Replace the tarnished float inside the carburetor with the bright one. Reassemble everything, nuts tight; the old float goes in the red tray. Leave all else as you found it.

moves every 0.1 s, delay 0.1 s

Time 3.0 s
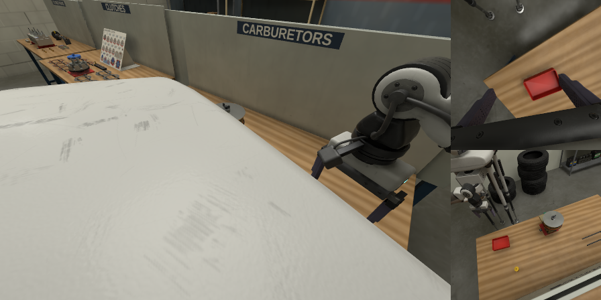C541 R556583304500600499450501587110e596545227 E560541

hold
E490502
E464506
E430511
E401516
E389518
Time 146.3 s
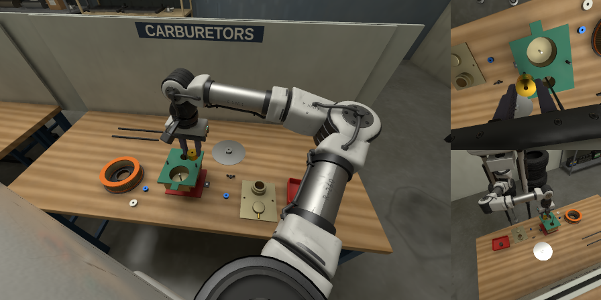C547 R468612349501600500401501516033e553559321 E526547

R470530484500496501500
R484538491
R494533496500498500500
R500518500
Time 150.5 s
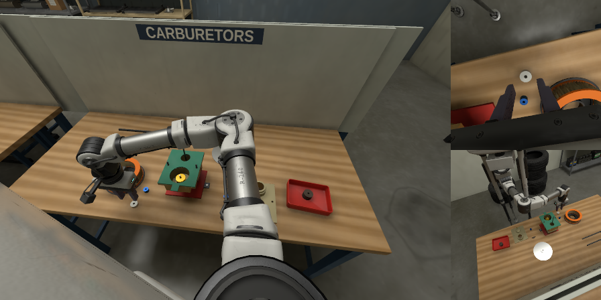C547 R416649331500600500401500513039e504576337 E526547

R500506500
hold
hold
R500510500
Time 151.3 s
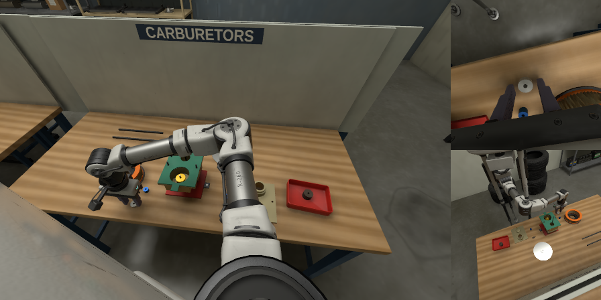C547 R416659331500600500401500513039e503582337 E526547

R500505500
hold
R500501500
R500500500500500500461
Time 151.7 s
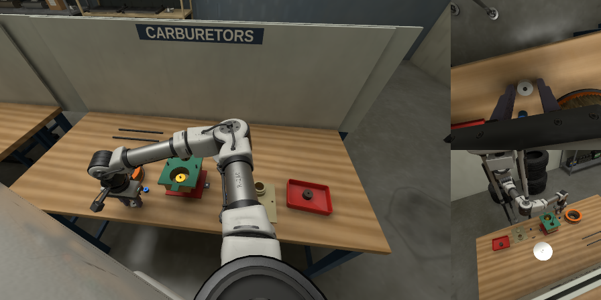C547 R416660331500600500401500513039e503583337 E526547

hold
hold
hold
hold
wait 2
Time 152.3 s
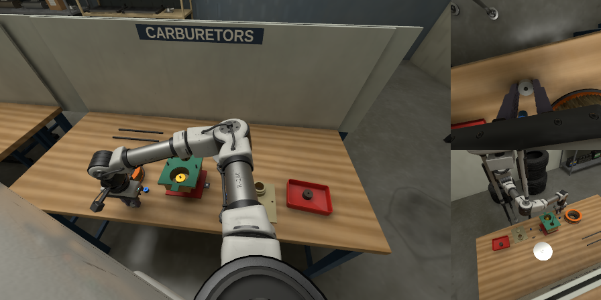C547 R416660331500600500401500512025e503583337 E526547

hold
R500487500
R501472500
R503457501
R506450502
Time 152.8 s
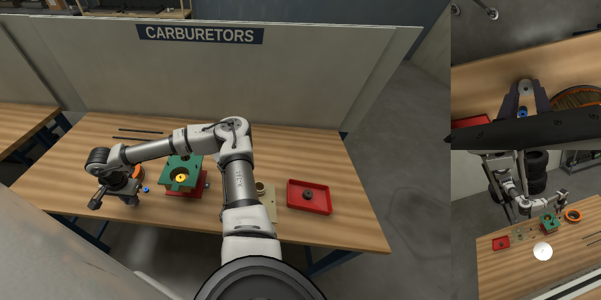C547 R416655331500600500401500512025e504580337 E526547

R514449504
R523453506
R532461510
R540468513
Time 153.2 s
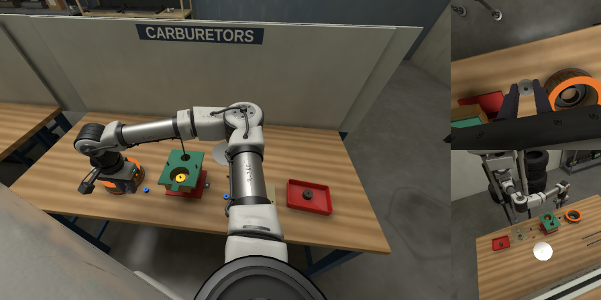C547 R423633333500600500401500513025e514567336 E526547

R546477515
R549484516
R551489516
R551492516
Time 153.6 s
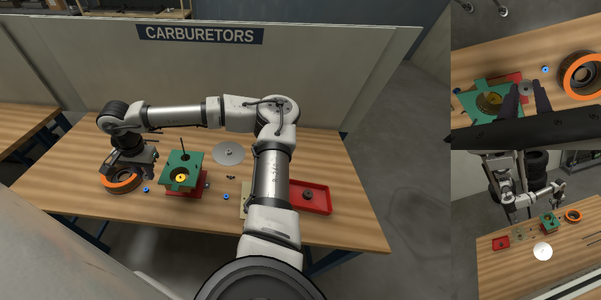C547 R441624339500600500401500513025e534564332 E526547

R546502515
R538514513
R523523508
R509524503e508515498
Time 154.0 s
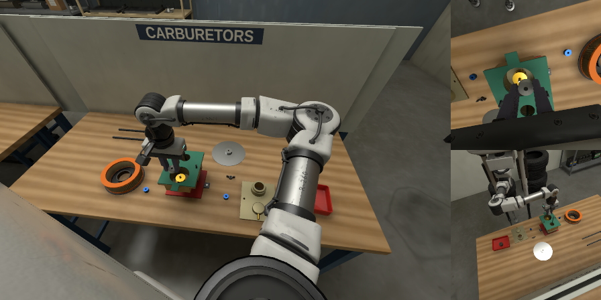C547 R457625344500600500401500513025e546565327 E526547

R501516500500499500500
hold
hold
hold
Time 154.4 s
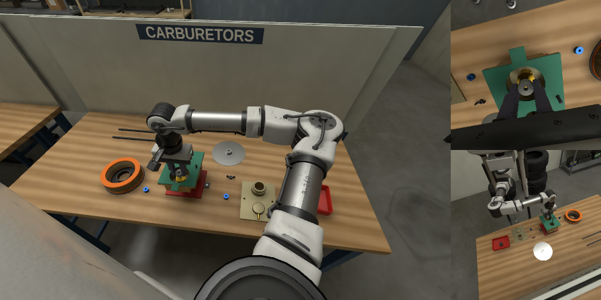C547 R460631345500600500401500512025e548569326 E526547

R499501500
R500503500
R500505500
R500506500
R500507500
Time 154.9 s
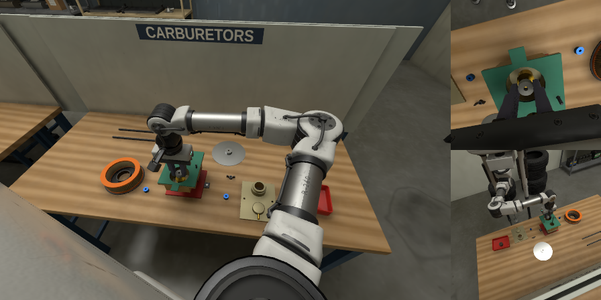C547 R460632345500600500401500512025e548570326 E526547

R500508500
R500508500
R500507500
R500504500
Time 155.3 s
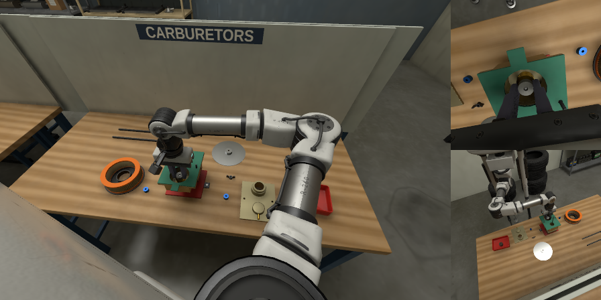C547 R460636345500600500401500512025e548571326 E526547

hold
hold
R500501500500500500510
hold
hold
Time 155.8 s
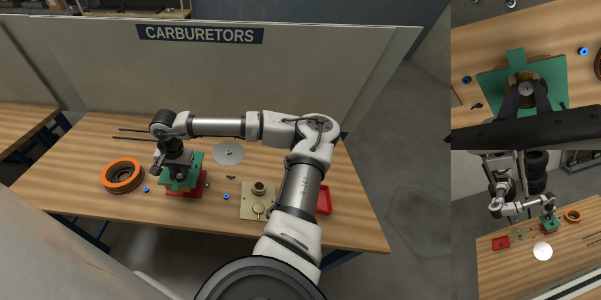C547 R460636345500600500401500512027e548571327 E526547

hold
hold
hold
R500493500
R500482500
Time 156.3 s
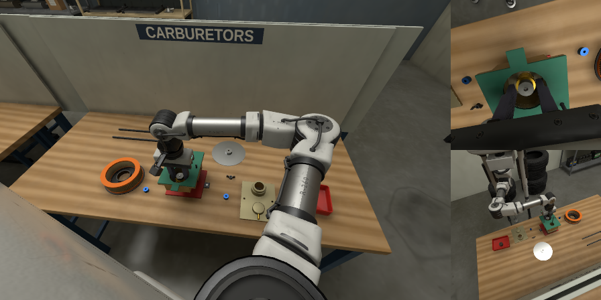C547 R460637345500600500401500512035e548572327 E526547

R501469500500505500500
R504459500500514500500
R512456500500522500527
R524457499500525500500
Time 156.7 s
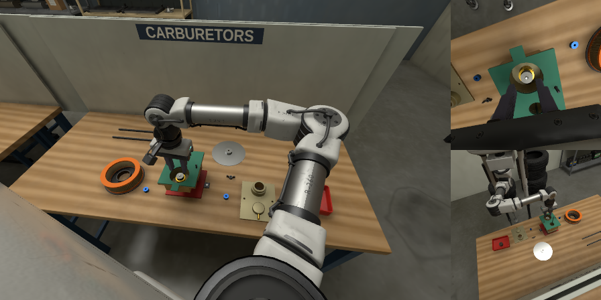C547 R461623345500600500403500524035e548566325 E526547

R537470500499527500500
R548488500499527500500
R553505501499527500500
R553515500500527500500
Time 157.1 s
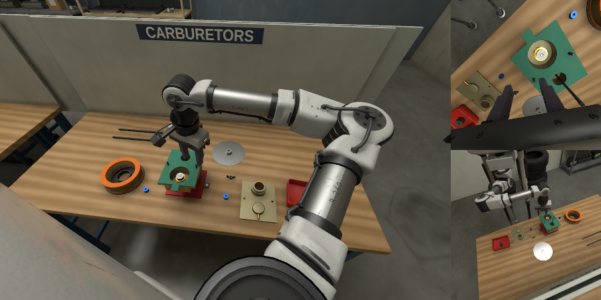C547 R477614345500600500419500558053e559558317 E526547

R552520501500527500500
R551522501500527499500
R551523500499527499500
R551522500500527500500
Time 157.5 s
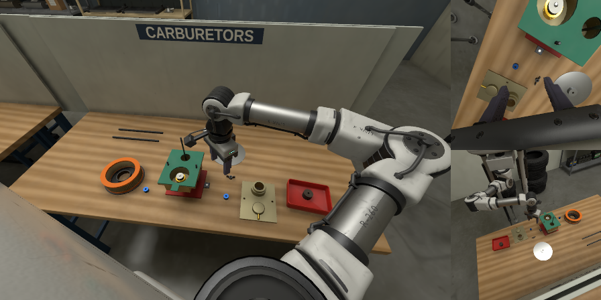C547 R498622345500600500446500584062e575561302 E526547

R552522500500527500500
R552521501500527500500e523512463
R550524501500527499500e519514467
R546528500500527499500
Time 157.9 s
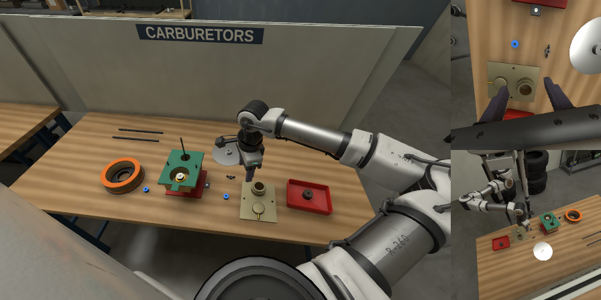C547 R519630344499600500482500598062e585565287 E526547

R535530500500523500500
R519529500500516500500
R506522501500508500500
R501511500500503499500
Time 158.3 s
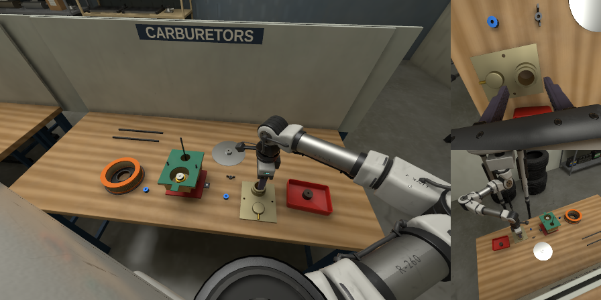C547 R530643344500600500511500599062e590572278 E526547

hold
hold
hold
R500511501
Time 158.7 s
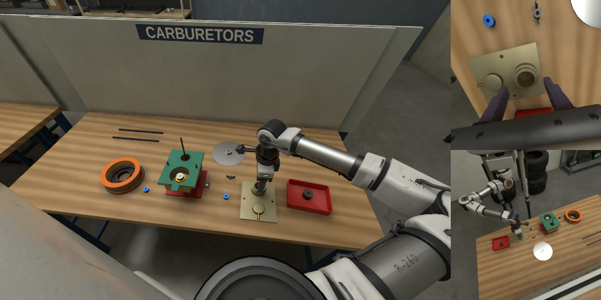C547 R531644344500600500512500599062e590572278 E526547

R500522501
R500524500
R500517500
R500510500
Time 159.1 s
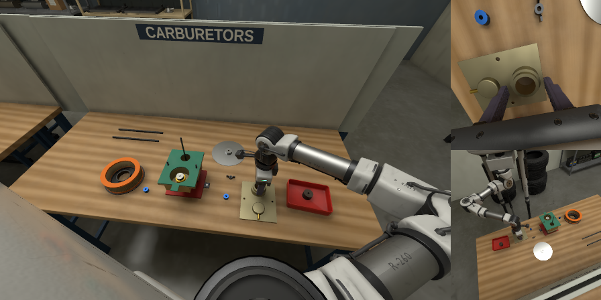C547 R531652344500600500512500599062e590576279 E526547

R500505500
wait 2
R500500500500500500460
R500500500500500500460
R500500500500500500460
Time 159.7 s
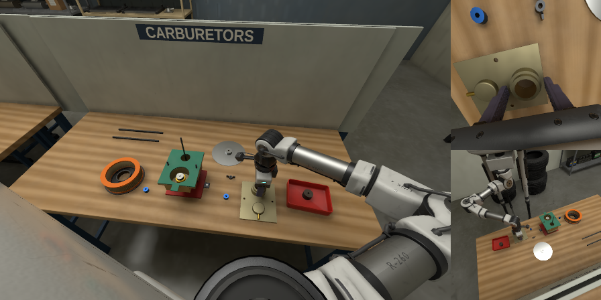C547 R531653344500600500512500599062e590577279 E526547

hold
R500500500500500500460
R500500500500500500490
R500500500500500500490
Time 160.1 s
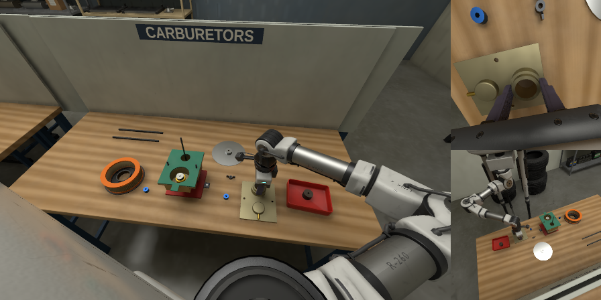C547 R531653344500600500512500599047e590577279 E526547

R500500500500500500490
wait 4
R499485500
R498468501
R495451502
R490443502
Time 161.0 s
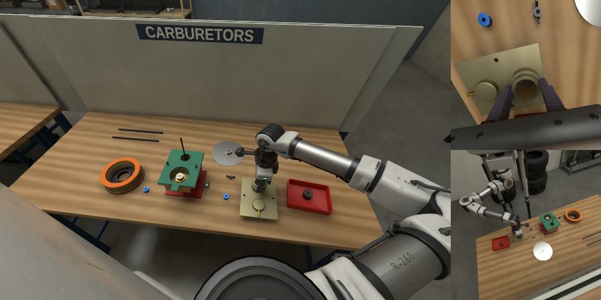C547 R530643345500600500512500599047e590571279 E526547

R484441504
R478443505
R471447508500500501500
R465452509
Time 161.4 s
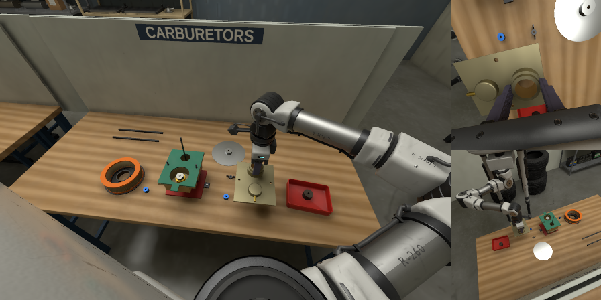C547 R522620347500600500512500599047e586559284 E526547

R460457511
R455462512
R452466513
R450468514
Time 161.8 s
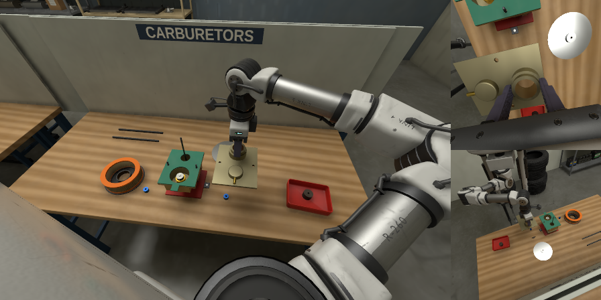C547 R504604352500600500512500599047e575550297 E526547

R449470514
R448471514
R448471514
R449472514
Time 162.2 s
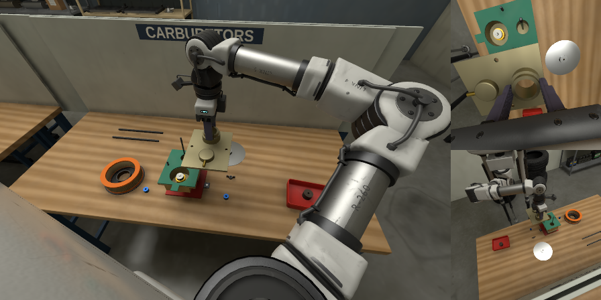C547 R486594357500600500512500599047e563544308 E526547

R448479514
R450490513
R463514510
R480535506
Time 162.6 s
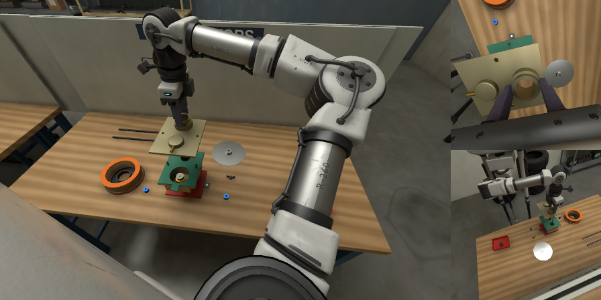C547 R466587363500600501512499599047e545539319 E526547

R494545503
R499544501
R500541500
R501540499
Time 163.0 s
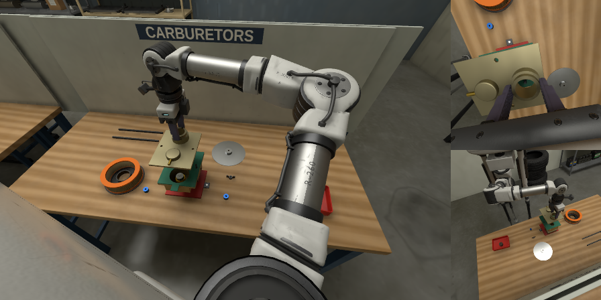C547 R462605365500600501512499599047e542546323 E526547

R501536499
R501530499
R500516500
R500505500
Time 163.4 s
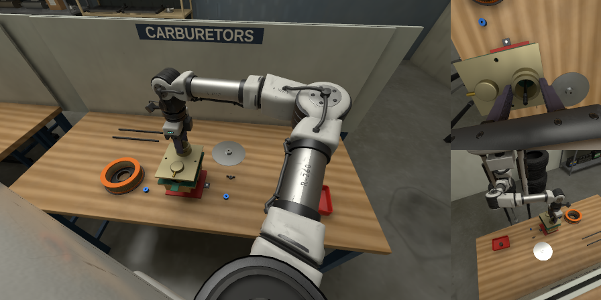C547 R462620364500600501512499599047e543554325 E526547

hold
R500498499499500500500
hold
R500499499
R501501499
R501503499
